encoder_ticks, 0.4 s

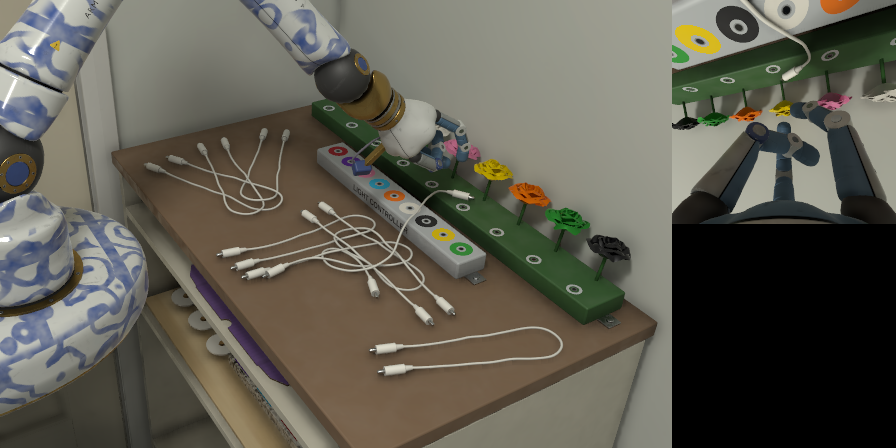R joints -17 37 -28 108 -41 -14 3, 691 -64 959, 73 -11 -67, 53 72 46, 26, tips 0 28 102, 15 8 147, -15 8 146. Torso joints 540. Base. Camera -67 -922 1585, 45 70 -55, 85 -52 4
1851,2473,1728,3273,1578,1893,2082,26,0,28,102,15,8,147,-15,8,146,540,0,0,2048

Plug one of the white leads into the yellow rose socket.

1880,2464,1830,3202,1363,2103,1892,26,0,28,102,15,8,146,-14,8,147,540,0,0,2048
